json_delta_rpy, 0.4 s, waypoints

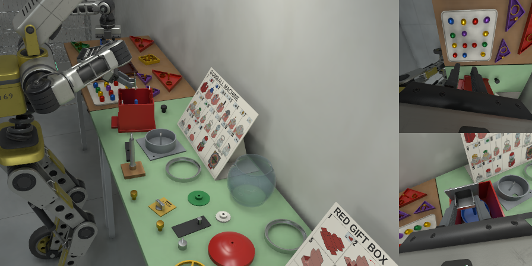R 410 113 193, 80 -18 -57, -22 -98 0, 40. L 380 363 239, 0 0 -100, 97 -26 0, 26. Base. Camera 19 -1518 1024, 34 77 -54, 92 -38 5

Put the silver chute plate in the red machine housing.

{"right": {"position": {"x": -0.8, "y": 0.0, "z": 0.5}, "rotation": {"roll": 0.0, "pitch": -0.1, "yaw": 0.0}, "grip": 0.27}, "left": {"position": {"x": -0.4, "y": 0.0, "z": 0.2}, "rotation": {"roll": 0.0, "pitch": -0.1, "yaw": 0.0}}, "base": {"forward": -69.3, "left": 0.0, "turn_left": 0.0}}
